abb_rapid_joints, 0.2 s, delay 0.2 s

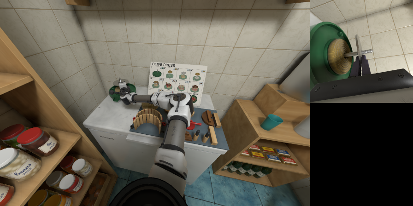R joints 33 96 -109 90 -7 -42 22, 999 147 122, 96 25 -10, 9 3 100, 5. Torso joints 599. Base. Head -8 41. Camera 254 -11 549, 75 -11 -65, -14 -99 0
MoveAbsJ [33.1,96.2,-108.9,90.2,-6.7,-41.5,21.9], vmax, fine, tool0;
g_MoveTo 4.7;
Set_torso [598.7];
Set_base [0.0,0.0,0.0];
Set_head [-8.0,40.9];

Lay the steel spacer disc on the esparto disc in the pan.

MoveAbsJ [31.9,96.1,-111.2,88.8,-0.9,-39.5,19.3], vmax, fine, tool0;
g_MoveTo 0.4;
